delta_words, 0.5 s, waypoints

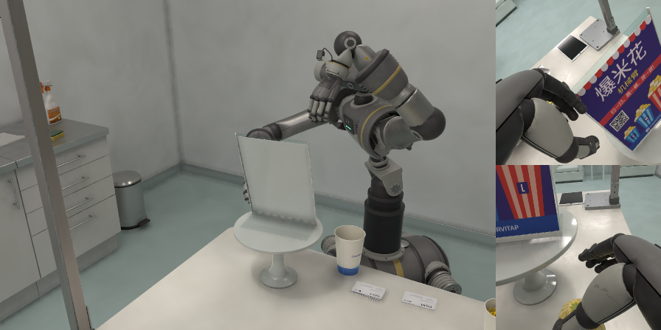R 28 733 1491, 47 70 -53, -75 0 -66, 81, tips 13 -10 103, 18 89 104, 3 90 105, -11 90 102, -24 88 86. L 182 388 1267, -2 97 23, 65 -16 74, 28, tips 13 -19 104, 17 -60 105, 4 -60 105, -10 -60 102, -23 -62 92. Camera 930, -1 38 92, 100 4 0

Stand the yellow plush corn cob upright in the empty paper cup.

R down 61 tipaway 0 close 9t500509502i500494502m500495500r500495500l500496503 L right 0 open 1t500500500i500500500m500500500r500501500l500500500
